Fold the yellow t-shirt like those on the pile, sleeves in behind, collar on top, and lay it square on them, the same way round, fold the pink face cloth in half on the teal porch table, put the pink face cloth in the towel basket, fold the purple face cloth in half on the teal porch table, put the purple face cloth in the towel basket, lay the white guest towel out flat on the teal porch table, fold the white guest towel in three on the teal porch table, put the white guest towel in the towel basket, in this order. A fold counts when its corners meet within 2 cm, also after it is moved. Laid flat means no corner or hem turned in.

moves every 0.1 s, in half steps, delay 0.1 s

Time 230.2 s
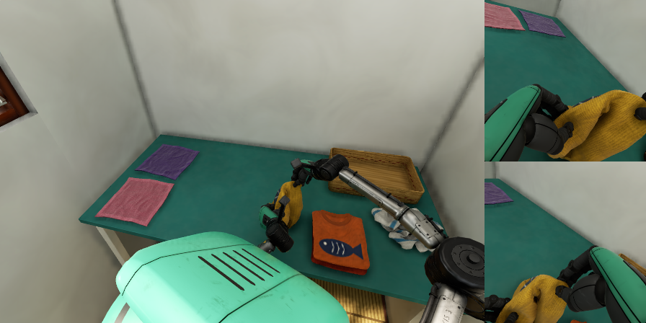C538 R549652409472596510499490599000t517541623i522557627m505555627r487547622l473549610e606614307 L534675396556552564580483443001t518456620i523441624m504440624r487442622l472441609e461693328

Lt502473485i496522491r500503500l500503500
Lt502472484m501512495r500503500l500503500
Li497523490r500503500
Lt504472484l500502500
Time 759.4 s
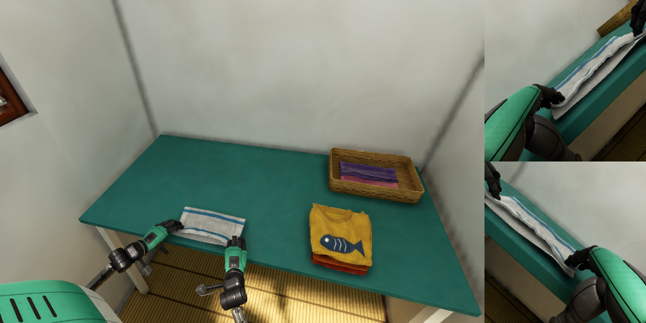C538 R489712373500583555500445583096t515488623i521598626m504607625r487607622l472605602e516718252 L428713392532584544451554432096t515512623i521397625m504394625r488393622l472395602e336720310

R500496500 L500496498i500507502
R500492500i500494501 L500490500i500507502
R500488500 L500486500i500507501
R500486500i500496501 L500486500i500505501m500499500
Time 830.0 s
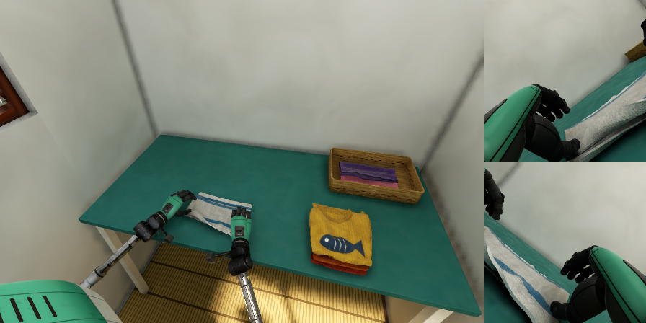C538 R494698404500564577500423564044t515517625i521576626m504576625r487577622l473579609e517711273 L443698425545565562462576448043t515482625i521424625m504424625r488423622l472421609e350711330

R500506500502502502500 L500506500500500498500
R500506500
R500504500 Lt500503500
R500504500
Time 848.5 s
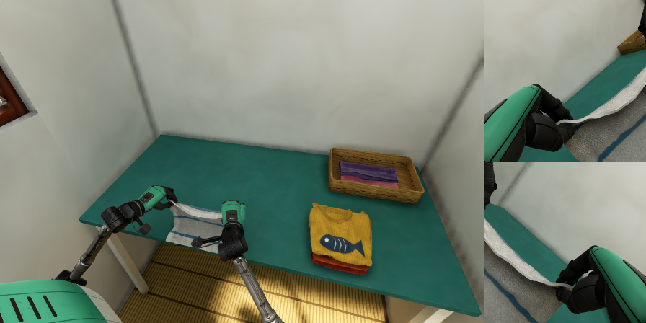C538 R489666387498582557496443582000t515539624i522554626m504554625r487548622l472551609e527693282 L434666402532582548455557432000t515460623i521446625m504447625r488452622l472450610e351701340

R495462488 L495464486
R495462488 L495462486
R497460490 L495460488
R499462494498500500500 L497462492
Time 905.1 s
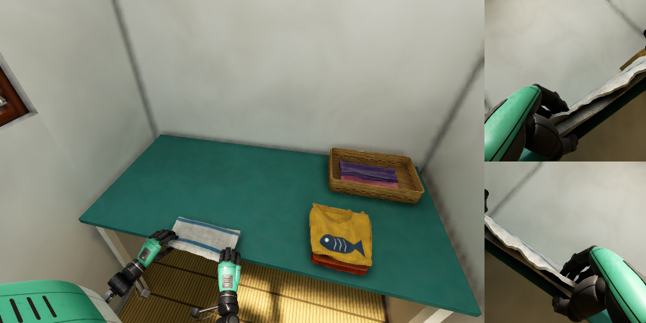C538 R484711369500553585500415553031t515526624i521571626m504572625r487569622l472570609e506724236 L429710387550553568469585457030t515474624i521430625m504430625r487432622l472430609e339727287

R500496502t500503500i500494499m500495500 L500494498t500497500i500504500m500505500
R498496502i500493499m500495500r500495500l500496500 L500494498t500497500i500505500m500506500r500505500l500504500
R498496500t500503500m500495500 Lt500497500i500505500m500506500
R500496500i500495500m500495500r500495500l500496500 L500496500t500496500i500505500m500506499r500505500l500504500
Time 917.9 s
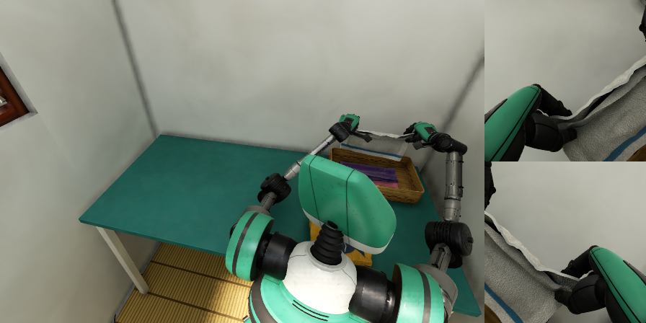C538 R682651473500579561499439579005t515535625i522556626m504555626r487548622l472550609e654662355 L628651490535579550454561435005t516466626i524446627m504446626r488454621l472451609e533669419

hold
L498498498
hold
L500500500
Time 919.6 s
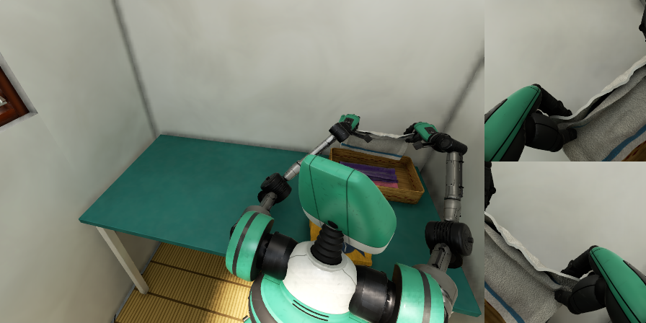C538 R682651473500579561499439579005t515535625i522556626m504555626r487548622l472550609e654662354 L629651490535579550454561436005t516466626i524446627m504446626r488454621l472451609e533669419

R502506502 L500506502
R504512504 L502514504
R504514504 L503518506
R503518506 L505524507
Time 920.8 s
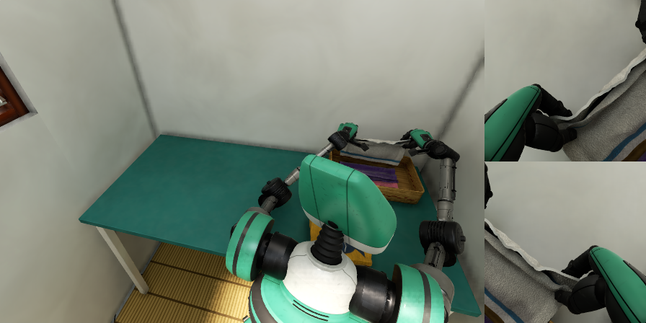C538 R685663478500579561500439579005t515535625i522556626m504555626r487548622l472550609e651664358 L632665495536579550454561436005t516466626i524446627m504446626r488454621l472451609e533675418

R504522504 L501528506
R504520502 L502526504
R502520502 L500522502
R500516500 L500516500
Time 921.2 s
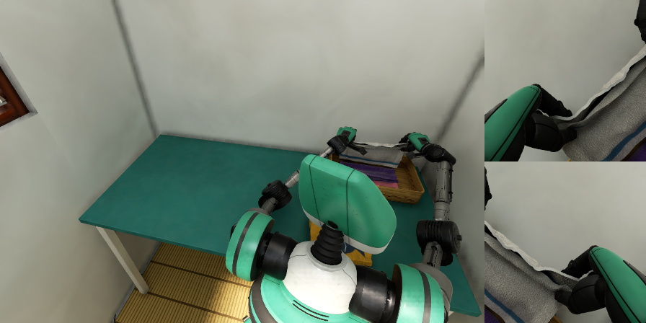C538 R685668479500579561500439579005t515535625i522556626m504555626r487548622l472550609e650665358 L632672496536579550454561436005t516466626i524446627m504446626r488454621l472451609e534678417

R500510500 L498510500
L498504500
L498500500
hold
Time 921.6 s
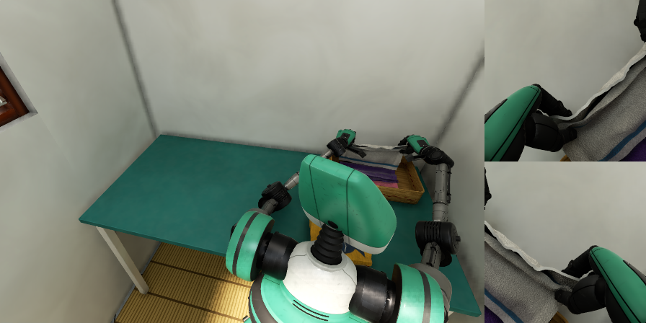C538 R685670479500579561500439579005t515535625i522556626m504555626r487548622l472550609e650666358 L632674496536579550454561436005t516466626i524446627m504446626r488454621l472451609e533679417

hold
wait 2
R498500498 L498498498
R498500496 L498498496
R499500494498500500500 L497500494498500502500
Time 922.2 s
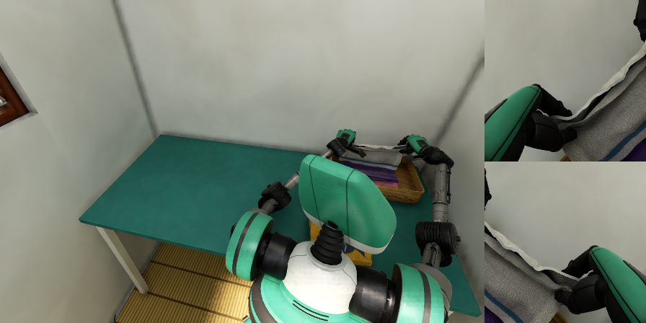C538 R685670479500579561500439579005t515535625i522556626m504555626r487548622l472550609e650667358 L632674496536579550454561436005t516466626i524446627m504446626r488454621l472451609e533679417

R499500492 L497500494
R497500490496500500500 L497498492498502502500
R497502488494500499500 L497500490496502504500
R497500490 L495500489496500504500
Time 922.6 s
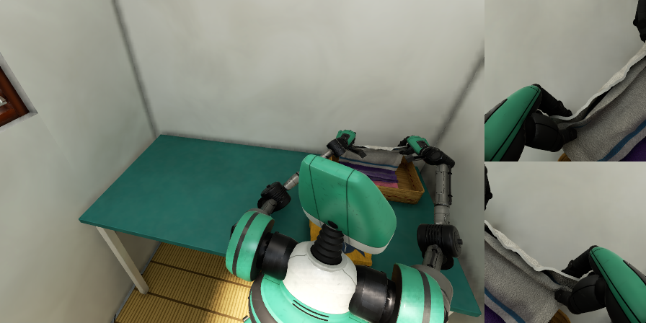C538 R685671477500581559500441581005t515535625i522556626m504555626r487548622l472550609e652668356 L631674494535581548452559435005t516466626i524446627m504446626r488454621l472451609e533679417

R497500490496500502500 L495500489
R497500488494500501500 L495500489496500504500
R497500490 L497500490
R497500490496500500500 L497498490498500502500
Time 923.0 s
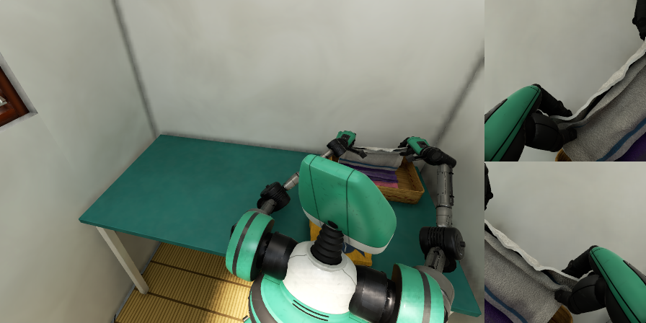C538 R684671475500582557500443582005t515535625i522556626m504555626r487548622l472550609e653669355 L631674492533582546452557433005t516466626i524446627m504446626r488454621l472451609e532679417

R497500492 L497500492498500502500
R499500494498500500500 L497500494498500502500
R498500496498500500500 L496500496498500502500
R500498496 L498500498
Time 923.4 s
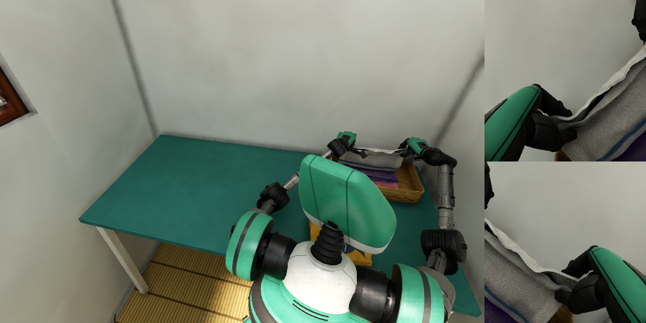C538 R683671474500583555500445583005t515535625i522556626m504555626r487548622l472550609e654670354 L630675491532583545451555432005t516466626i524446627m504446626r488454621l472451609e532680417

hold
R500498498
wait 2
R500500498498498500500
L498500496498500502500
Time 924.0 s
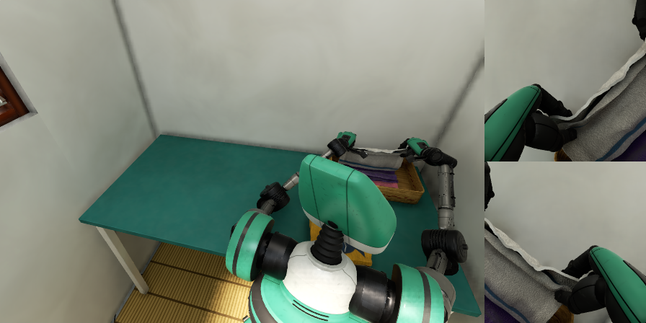C538 R683671473500584555500445584005t515535625i522556626m504555626r487548622l472550609e654670354 L630675491532584544451555432005t516466626i524446627m504446626r488454621l472451609e532680417

R498502498498498500500 L497502494
R498506496496500500500 L497502494498498504500
R498508496494498499500 L497506494496498504500
R498510496 L499506494496498504500
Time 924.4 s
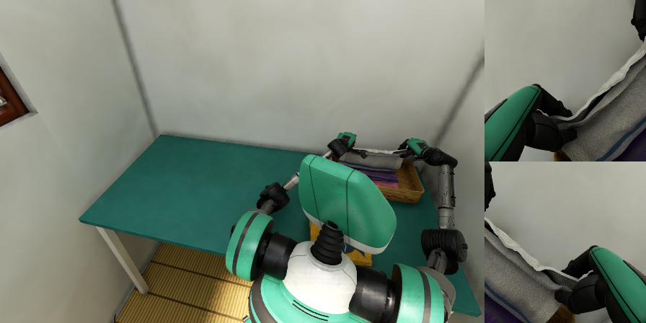C538 R683673473499585553499447585005t515535625i522556626m504555626r487548622l472550609e654670354 L630675489530585543451553431005t516466626i524446627m504446626r488454621l472451609e532680417

R498510496496498500500 L497506494496498504500
R500512496494500499500i498484494 L497506494496498504500
R500510498494498499500 L499506494496500504500
R498510498494498499500 L498506496496500504500e498494504
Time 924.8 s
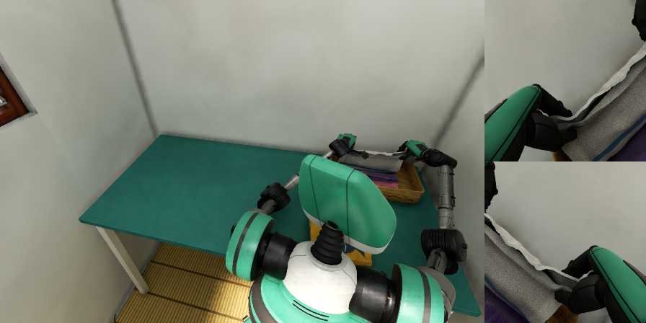C538 R683675472499587550498450587005t515535625i522556627m504555626r487548622l472550609e653669354 L630677488528587541450550429005t516466626i524446627m504446626r488454621l472451609e532680417

R500508498l500499500 L498504496e498494504
R500508498498500500500 L498504496498498502500
R500504498498500500500
R500504498 L498500498498500502500
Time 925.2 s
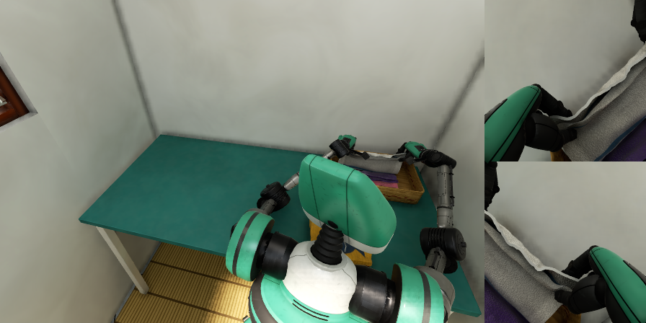C538 R683677472498588548497452588005t515535625i522556627m504555626r487548622l472549609e653669354 L629678487527588539450547427005t516466626i524446627m504447626r488454621l472451609e532679417

L498500500
R500500498
hold
hold
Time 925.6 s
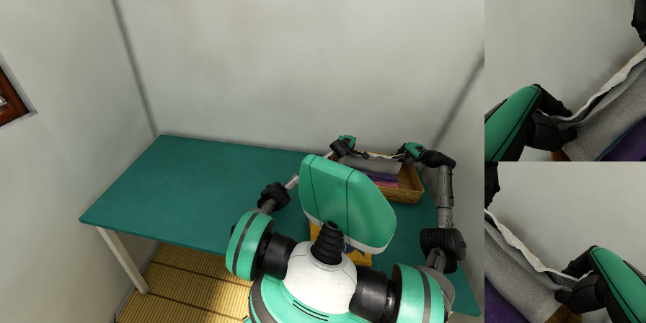C538 R683678472499588547497453588005t515535625i522556627m504555626r487548622l472549609e653670354 L629679487526588539450547427005t516466626i524446627m504447626r488454621l472451609e532679417

R498500496498500500500 L498498496
R499502494 L497500494
R497504490498500500500 L495502491498500502500
R497504488496500500500 L495504488
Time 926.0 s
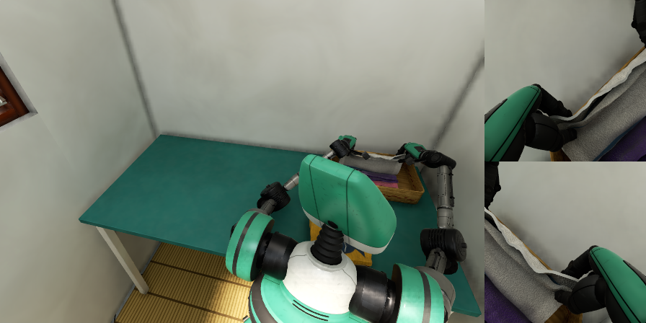C538 R683678471499589546497454589005t515535625i522556627m504555626r487548622l472549609e654671353 L629679486526589539450547427005t516466626i524446627m504447626r488454621l472451609e532680417

R495504486 L495506486498500502500
R493506483496500500500 L493508485496500502500
R495510484494500499500 L493506483496500502500
R495510484494500499500 L493506483496500504500
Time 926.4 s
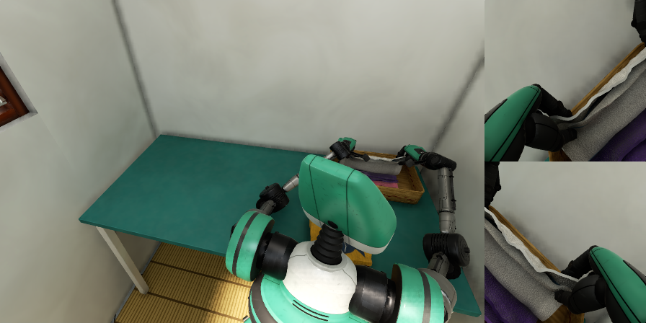C538 R682680468499590544497456590005t515535625i522556627m504555626r487548622l472549609e656673351 L628680483525590536449544426005t516466626i524446627m504447626r488454621l472451609e531682417

R495512484494500499500 L493508485496500504500
R495512484494500501500 L495510486496500504500
R495510486494500501500 L495510486494500503500
R495510486494500499500 L495510486494500503500
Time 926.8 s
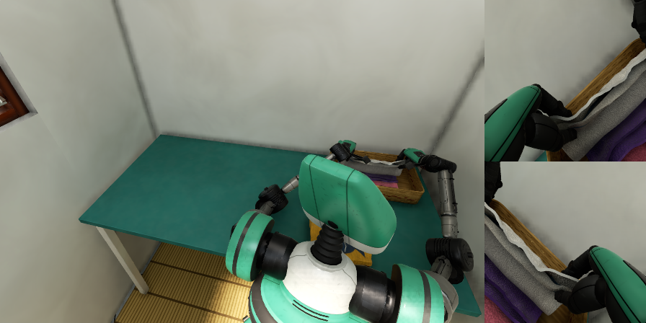C538 R681683464499592540497460592005t515535625i522556627m504555626r487548622l472549609e658675348 L627683479523592533448540424005t516466626i524446627m504447626r488454621l472451609e530683417

R495512486494500499500e509500487 L495510488496500504500
R495512486494500499500e509500487 L495510488496500504500
R497508488494500499500 L495508488496500504500
R497508490494500499500 L495510489496500504500
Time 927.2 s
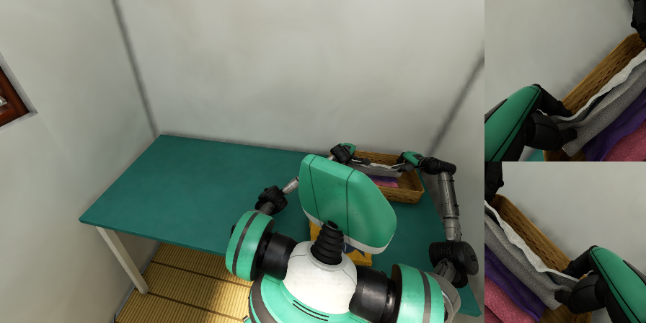C538 R680685461499593536497464593005t515535625i522556627m504555626r487548622l472549609e659676346 L626685477521593530448537423005t516466626i524446627m504447626r488454621l472451609e530684416

R497504492 L497506492
R499504494498500500500 L497504494498500502500
L498502496498500502500
hold
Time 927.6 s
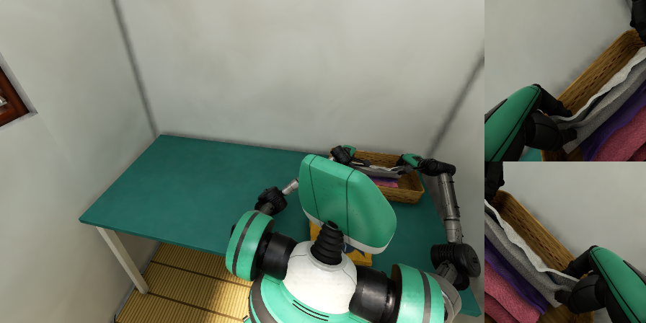C538 R679687460499594534497466594005t515535625i522556627m504555626r487548622l472549609e660676345 L626687475520594529447535422005t516466626i524446627m504447626r488454621l472451609e530685416

hold
hold
R500500498
R498500496498500500500 L498500498
R499502494 L498502496498500502500
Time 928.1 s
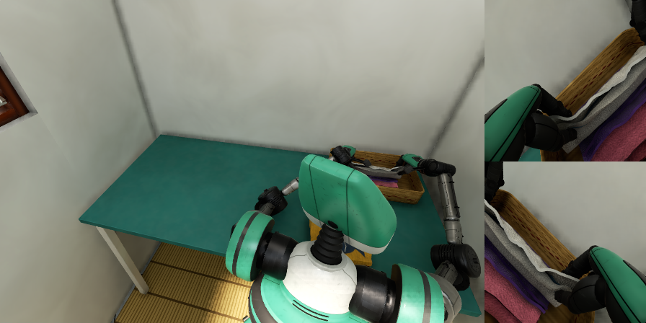C538 R679687459499594533497467594005t515535625i522556627m504555626r487548622l472549609e660677344 L626687475519594528447534422005t516466626i524446627m504447626r488454621l472451609e530685416

R499504492498500500500 L497504494
R499506490 L497504492498500502500
R499506490496500500500 L497506492498500502500
R497506492 L497506492498500504500
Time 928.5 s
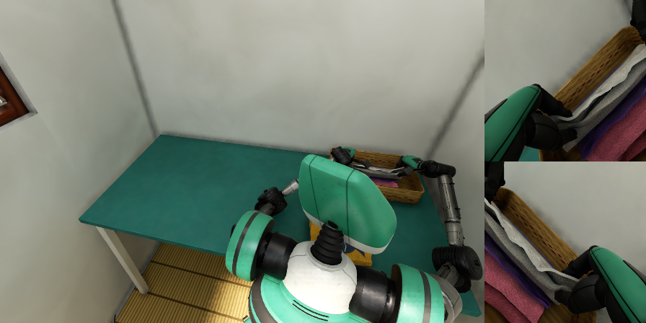C538 R679688458499595532497468595005t515535625i522556627m504555626r487548622l472549609e660678343 L625688473518595527447533422005t516466626i524446627m504447626r488454621l472451609e529686416

R497508492496498502500 L495508491
R497508490 L495508491498500502500
R497508490498500500500 L497508492498500502500
R499506490 L497506492
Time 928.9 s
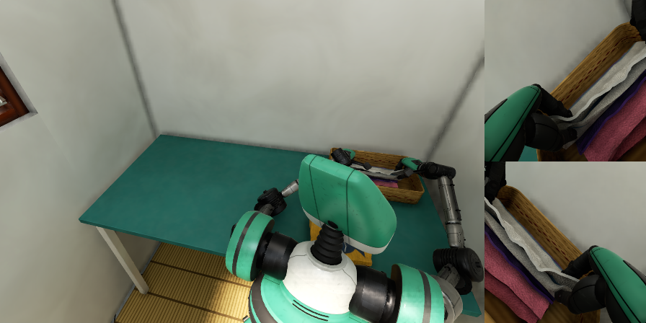C538 R678690456498595530497470595005t515535625i522556627m504555626r487548622l472549609e661679342 L625690472517595526447531421005t516466626i524446627m504447626r488454621l472451609e529687416

R499506492498500500500 L497504492498502502500
R499504494 L497504494
R498502496498500500500
hold
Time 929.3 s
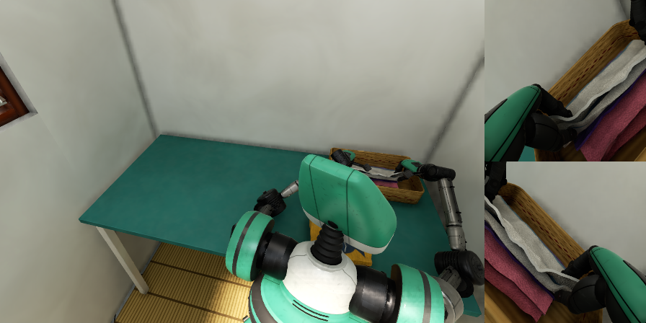C538 R678692454499596529497471596005t515535625i522556627m504555626r487548622l472549609e661679340 L624691470517595525446530421005t516466626i524446627m504447626r488454621l472451609e529688415

L498500500
hold
hold
R502496502 L500496502
R502494504 L500494504
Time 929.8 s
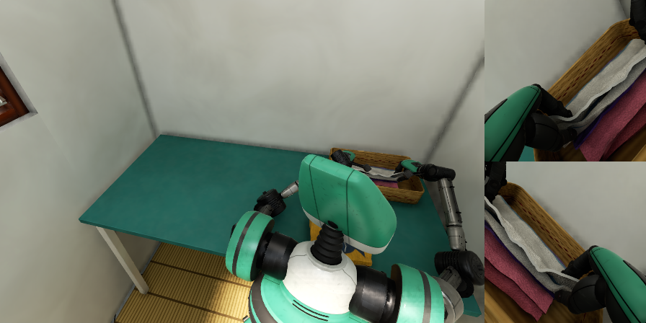C538 R678691455499596529497471596005t515535625i522556627m504555626r487548622l472549609e661679341 L624691470517596525446530421005t516466626i524446627m504447626r488454621l472451609e529688415

R503492508502500498500 L501492508
R505490511 L501490510500498500500
R505486512504500500500 L503488512502498498500
R505484514504500500500 L503486514
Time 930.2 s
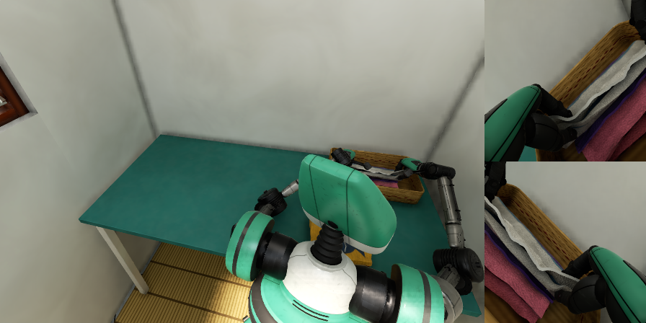C538 R678690457499595531497469595005t515535625i522556627m504555626r487548622l472549609e661678343 L625690472517595525447530421004t516466626i524446627m504447626r488454621l472451609e530686416

R507484517504502498500 L503484516504500498500
R505484516504500498500 L503484516504500496500
R505486514504500500500 L503484516504500496500
R507484515506500501500 L505484516504500498500
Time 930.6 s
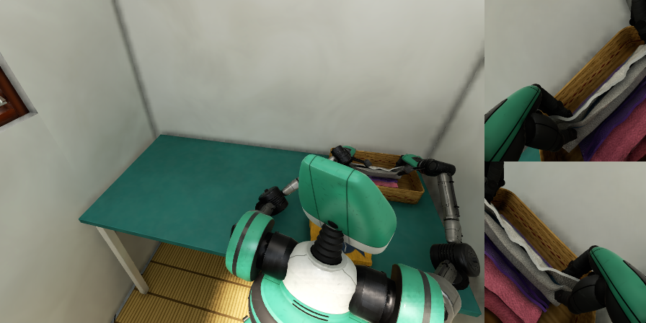C538 R679687460499594533497467594005t515535625i522556627m504555626r487548622l472549609e659676346 L626687476519594528447533422004t516466626i524446627m504447626r488454621l472451609e531684416

R507482515506500499500 L505484516504500498500
R505484514506500499500 L503486514504500496500
R505486514506500501500 L503484514506500497500
R505484514506498501500 L503486514506498497500
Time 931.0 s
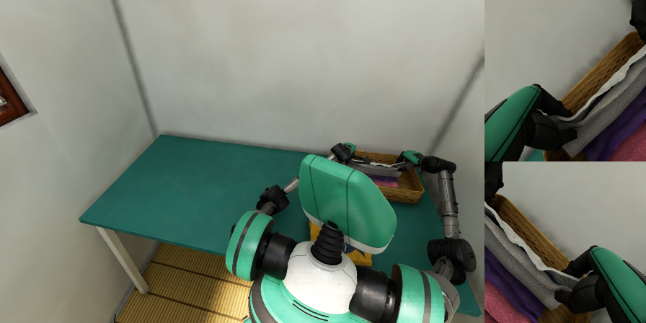C538 R680684464499593537497463593005t515535625i522556627m504555626r487548622l472549609e657674349 L627684479520593531448537423004t516466626i524446627m504447626r488454621l472451609e531682416

R507484515506498499500 L503486514504498496500
R505484514506500499500 L503488514504500496500
R505484514506500501500 L503488512504500496500
R505484514504498500500 L501488512504498498500
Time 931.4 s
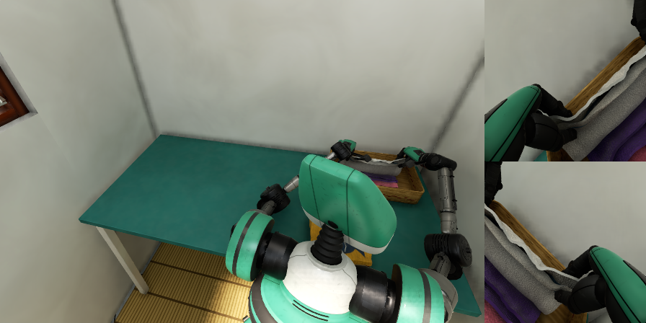C538 R682680467498591541496459591005t515535625i522556627m504555626r487548622l472549609e655671352 L628682482523591534450541424004t516466626i524446627m504447626r488454621l472451609e532681416

R505484514504498500500 L501488512504498498500
R507482515506498499500 L503488512504498496500
R507484515506498499500 L503490510506498497500
R505484514506498501500 L501490510506498497500
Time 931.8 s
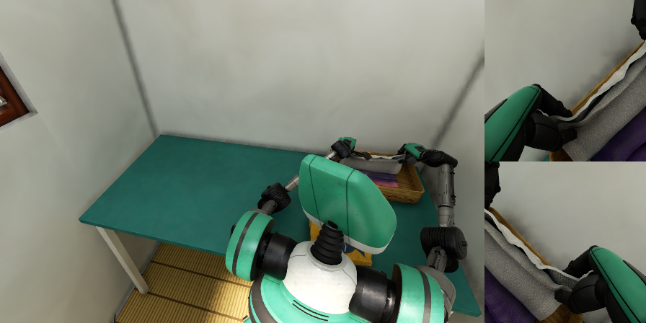C538 R683677471497590544494455589005t515536625i522556627m504555626r487548622l472549609e653667355 L629679485524590537452544424004t516466626i524446627m504447626r488454621l472451609e533680416

R503488514506498501500t502526490 L501492510504498498500
R505488511 L501492508504498498500
R503490508504500500500 L500494504504498498500
R501492506504500500500i498483493m501491496r500499500 L500496502
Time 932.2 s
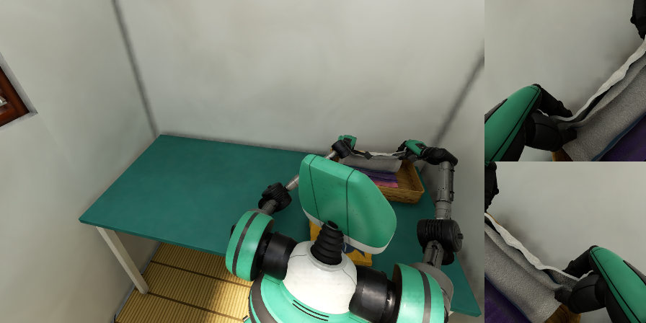C538 R683675474496588547494453588005t515536625i522556627m504555626r487548622l472549609e650662358 L629678487525588541454547425004t516466626i524446627m504446626r488454621l472451609e534679416

hold
hold
L498498500
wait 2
R502500500 L500498500500500498500
R504502500500498498500 L500500500
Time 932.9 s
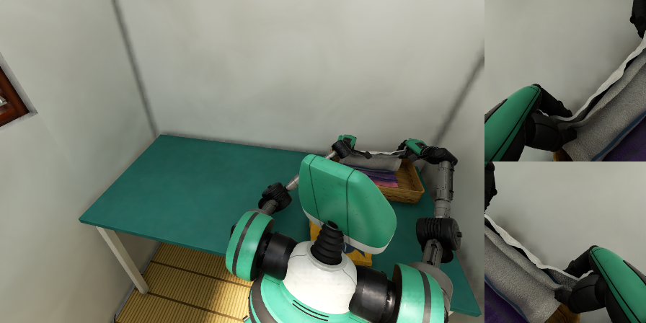C538 R683675474496588548494452587005t515536625i521556627m505555626r487548622l472549609e649662359 L629678487525588541454548425004t516466626i524446627m504446626r488454621l472451609e534679416

R502504500
R502508500 L498502502
R502514500 L498504500
R500514498498500500500 L498506498498500502500
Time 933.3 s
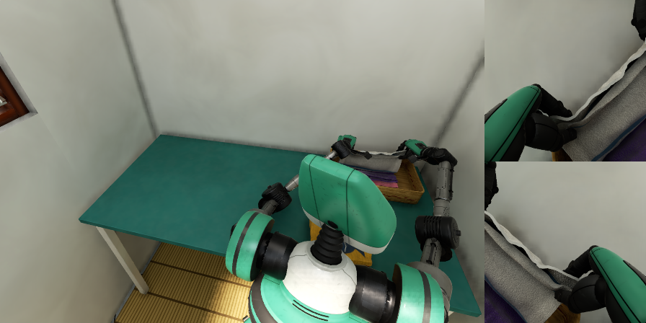C538 R684677475496588548492452587005t515536625i521557627m505555626r487548622l472549609e648661360 L629678487525588541454548425004t516466626i524446627m504446626r488454621l472451609e533680416

R499514492496500500500 L497508494
R497510488494500499500 L495506488498500502500
R495510484 L495508486496498502500
R495508484496500500500 L495506486496500502500e494502503
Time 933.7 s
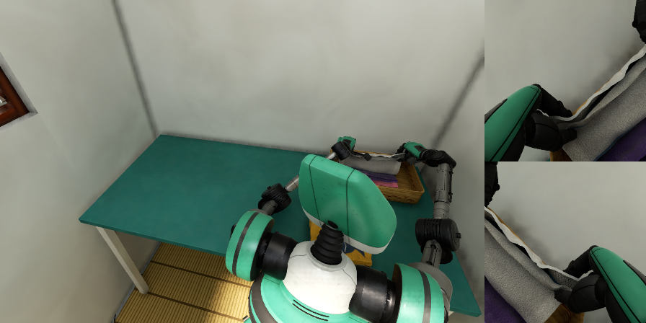C538 R683680473496589545492455589005t515536625i521556627m505555626r487548622l472549609e650665358 L629680486524589539454546424004t516466626i524446627m504446626r488454621l472451609e533681416

R497510484496500500500 L495506486496500504500e491502505
R495508484496500500500 L493506485e494504503
R495510484494500499500 L495506486496500504500
R495508484494500499500 L495506486496500504500
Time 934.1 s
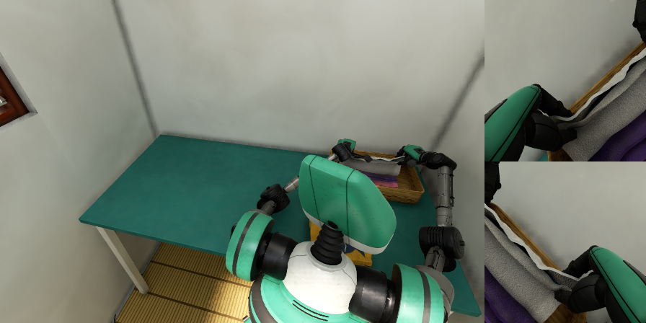C538 R682682469497591542492457590005t516536625i521556627m505555626r487548622l472549609e653670354 L628682482522590536454543422005t516466626i524446627m504446626r488454621l472451609e532682417

R495510484494500499500 L495508484496500504500
R497510486494500499500 L495510486496500504500
R497510486494500499500 L495510488494500503500
R497512486494500499500 L495508488494502503500
